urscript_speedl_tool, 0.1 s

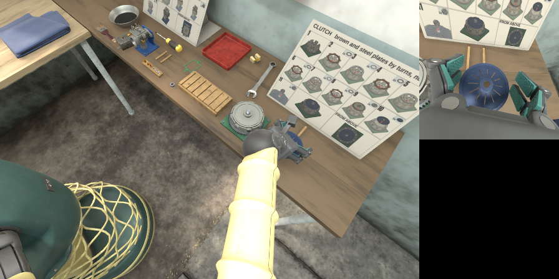R 256 583 269, 63 67 39, 53 0 -85, 101. Base. Camera 691, -2 91 42, 100 2 0

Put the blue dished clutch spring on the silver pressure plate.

speedl(in_tool([0.013, -0.221, -0.054, 0.00, 0.00, 0.00]), a=5)
rq_move(32)
set_base([0.000, 0.000, 0.00])
